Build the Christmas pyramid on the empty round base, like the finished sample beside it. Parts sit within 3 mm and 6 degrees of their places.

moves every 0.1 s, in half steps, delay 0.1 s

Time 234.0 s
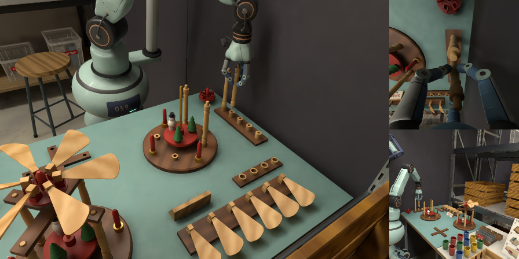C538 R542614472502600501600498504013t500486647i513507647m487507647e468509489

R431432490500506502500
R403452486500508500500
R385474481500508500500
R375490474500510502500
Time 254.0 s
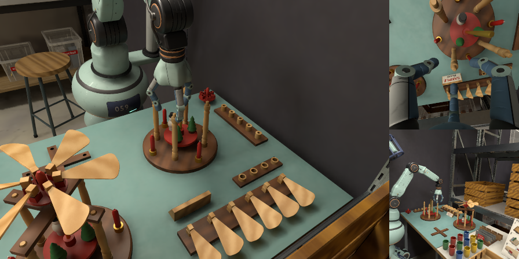C538 R490603407502600504598499482068t500458647i537521646m464521647e446506472

R436518496500502500500
R404536494
R386550493
R378556492498502502500
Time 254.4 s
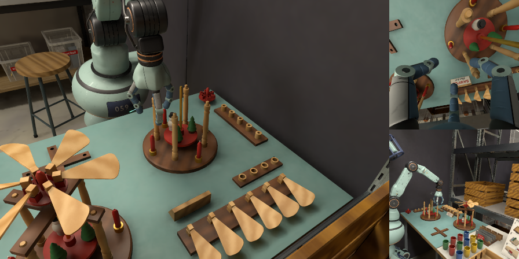C538 R474608406502600504598499481068t500458647i537521646m464521647e442504474

R376558492
R376558494
R372560492
R374560492498502502500
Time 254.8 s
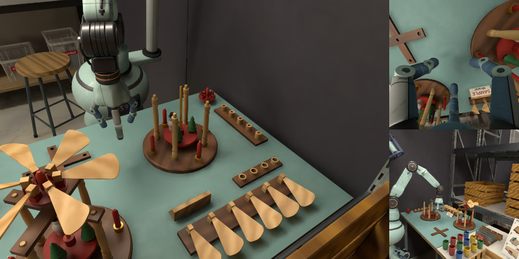C538 R447621405502600503598499480068t500458647i537521646m464521647e435503471

R376560492
R376560492
R376560490498502502500
R384556491
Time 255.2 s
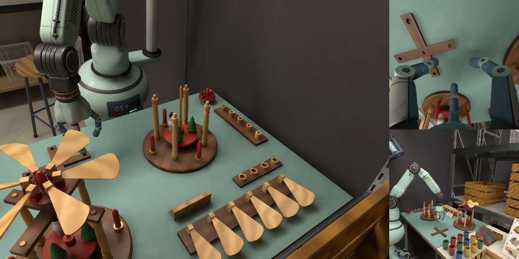C538 R420634403502600502598499479068t500458647i537521646m464521647e428507463

R400550494
R416544495
R440534494
R460528495498500502500
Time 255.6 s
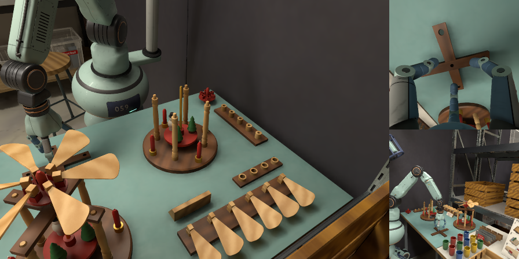C538 R399644402502600501598499479068t500458647i537521646m464521647e418513454

R480524499
R494518500
R500512500
R500506500
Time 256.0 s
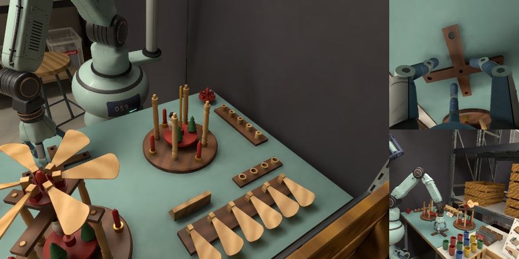C538 R395649401501600501598499479068t500458647i537521646m464521647e415516451

hold
hold
hold
R502512498
R502522496500502502500
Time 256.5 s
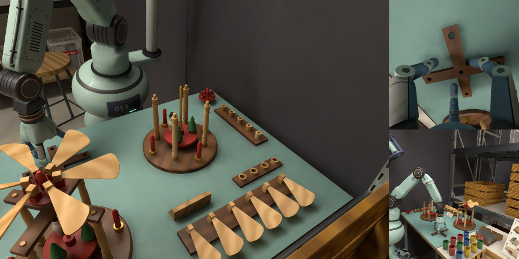C538 R395649401501600500598499479068t500458647i537521646m464521647e414517450

R502526496
R502522498
R500514500
R500508502
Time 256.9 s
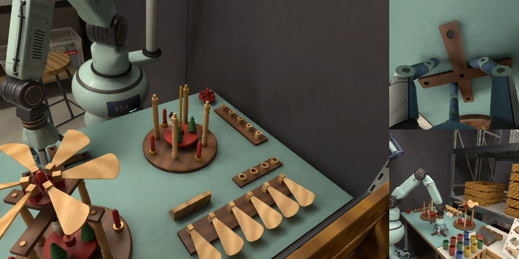C538 R396653401500600500597500478068t500458647i537521646m464520646e414519447

Rm499501501
Ri500500501
Rt500506500i495497501m504498501
Rt500512500i490494501m510494501
hold
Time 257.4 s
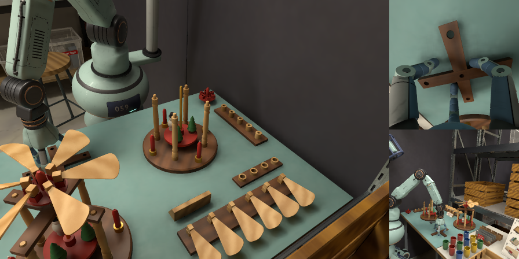C538 R396653401500600500597500478066t500460647i536521647m464520646e414519447

Rt500506498i491495498m510495498
Rt500519493i474486489m526485489
Rt500529486i463479478m537479478
Rt500525489i466481481m535481481
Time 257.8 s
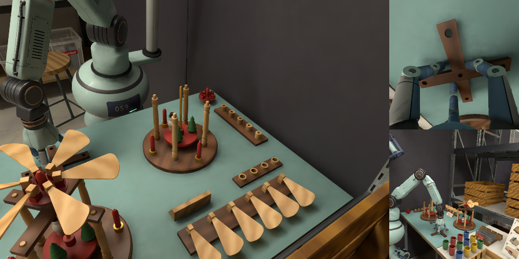C538 R396654401500600500597500478040t500477643i528513645m472513645e414519447

Rt500512496i469488486m531488486
Rt500501501i476492491m524492491
Rt500495504i483497496m517497496
R500504500t500491504i492501499m508501499
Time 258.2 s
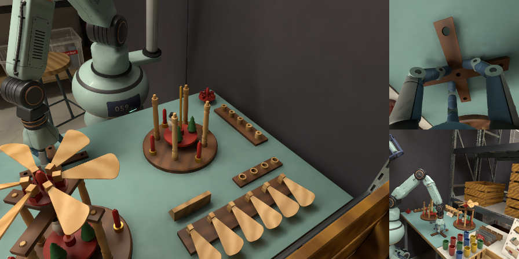C538 R396654401500600500597500478032t500485641i527510645m473510645e414519447

R500492500t500487505i498505501m502505501
R500480500i499505501m501505501
R500472500t500492502i498503500m502503500
R500470502t500496501i497502500m504502500
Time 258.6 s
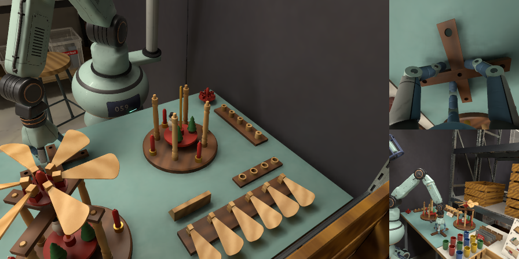C538 R396651401500600500597500478045t500473646i529515647m471514647e415518448

R500480500i496501500
Ri495501500m505501500
Ri494500499m506500499
hold
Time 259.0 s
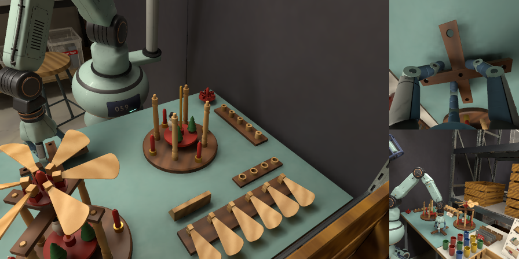C538 R396648401500600500597500478048t500470646i529517648m471516647e415516451

R500498500i493498498
R500484500m507499498
R504464500i493498498m508498498
R520436501500504500500i492498498
R540410501500508500500m508498498
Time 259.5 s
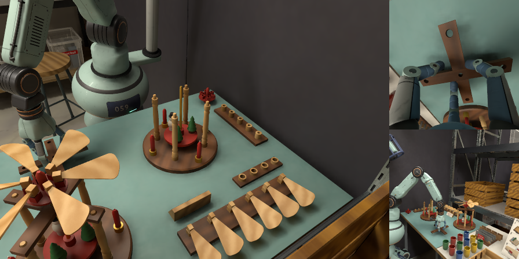C538 R396644401500600500597500478048t500470646i529516647m471516647e416514453

R568404502502514502500i491498497m509498497
R592412502502520502500
R612422501502522500500i490498497m510498497
R618434502502524500500i490498497
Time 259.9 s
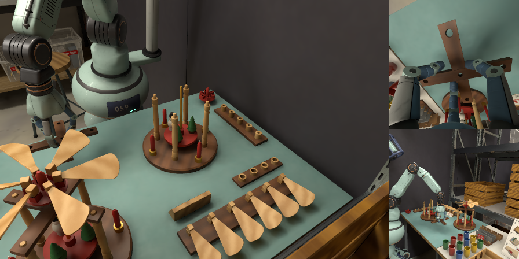C538 R410624401499600501595501468047t500470646i528515647m472516647e424505466

R620442506500526500500i489498497
R623444514500526500500m511498497
R623444522502526500500
R624442530502526498500i488498497m512498497
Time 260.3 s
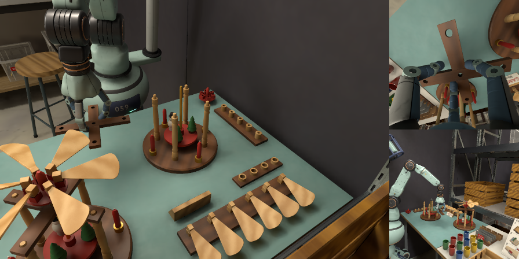C538 R436611403498600501587502451047t500470646i528515647m472515647e431501475

R620442540502526498500
R613444549502526500500m513498497
R611446557500526500500i487498496
R608446563500526500500
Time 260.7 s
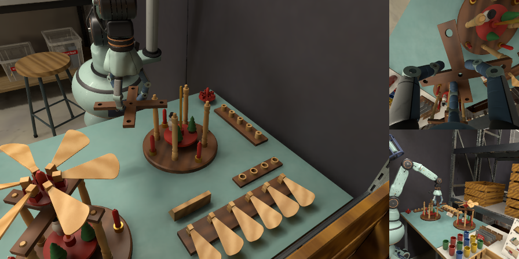C538 R461598411497600503576504435047t500470646i528515647m472515647e435498483

R604450567502524500500i486498497m514498497
R594456562502522498500i486498496
R581472553502520498500m515497496
R564488540502516498500i485497496
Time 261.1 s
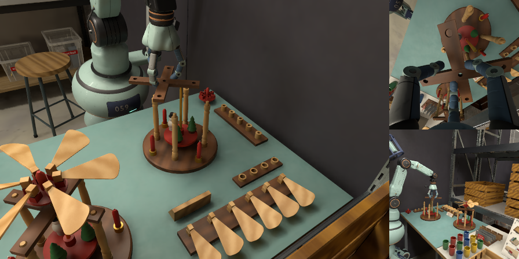C538 R483587425497600503563504423046t500470646i528515647m472515647e436497490

R537510522
R515526509i484497496m516497496
R504530502500502500500m516497495
R502524500
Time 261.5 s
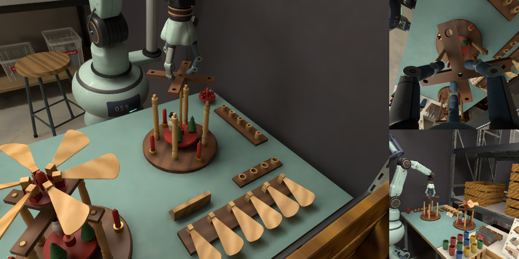C538 R492588431498600504558505418046t500470646i528515647m472515647e438497489

R500516500i483498495
R500508500m517497495
R500502500m517497494
Ri482497494
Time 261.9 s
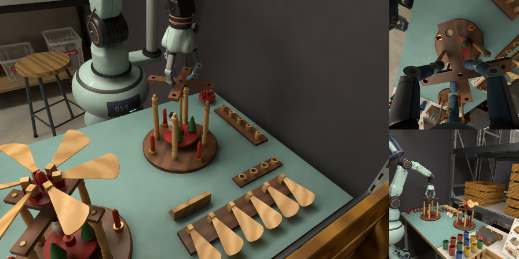C538 R492592431497600504557505418046t500470646i528515647m472515647e439498488

R500500500
Rm518498494
Ri481497494
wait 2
R498502500500498498500i480497493
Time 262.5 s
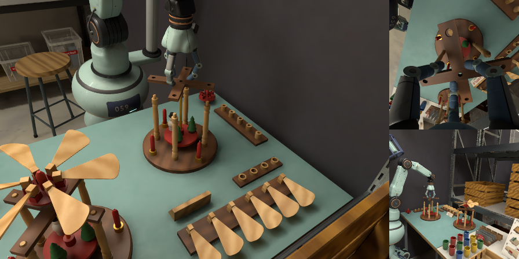C538 R492592431497600504557505418046t500470646i528515647m472515647e439498488

R498506500502496498500m519498493
R496508500502498498500
R498510500m520498493
R500512500i479498493
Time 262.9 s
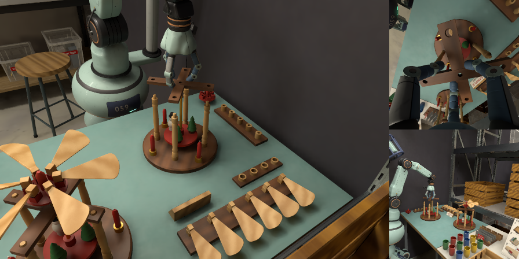C538 R492594431499600505558505419046t500470646i528515647m472515647e439498488

R500512500
R500512500m521498493
R500512500
R500512500500498500500i478497492
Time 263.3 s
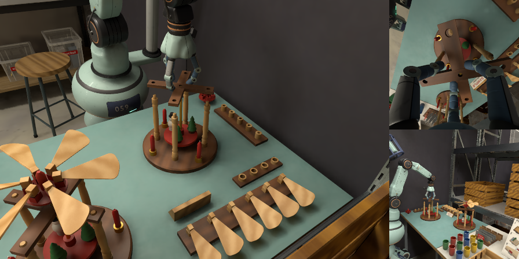C538 R492596431499600505558505419046t500470646i528515647m472515647e440498487

R500510500
R500510500m522498493
R500512500
R500512500
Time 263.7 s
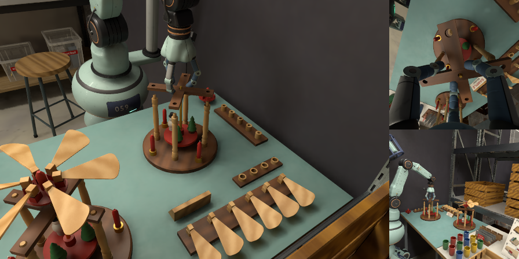C538 R492599431499600505559505419046t500470646i527515647m472515647e440498487

R500510500i477498492m523498493
R500510500
R500510500m523498492
R502512500m524498492
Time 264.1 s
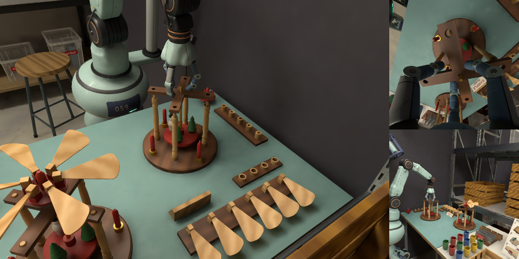C538 R492601431499600505559505419046t500470646i527515647m472516647e441499486

R502512500
R500512500i477497491
R500512500i476497491m525497491
R500512500
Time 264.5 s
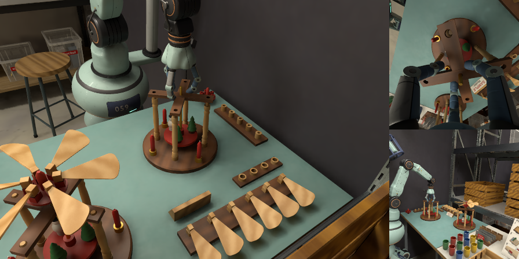C538 R492604431498600505559505419046t500470646i527515647m472516647e442499485

R500510500
R500500500m525497491
R500498500
Ri475497491
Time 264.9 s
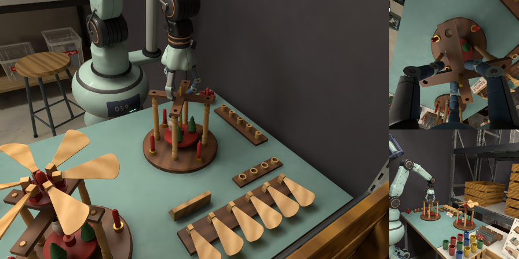C538 R492604431499600505559505419046t500470646i527515646m473516646e442499485

Rm525496491
Rm526496491
Ri474497491
R500498500
R500492500
R500490500500502500500
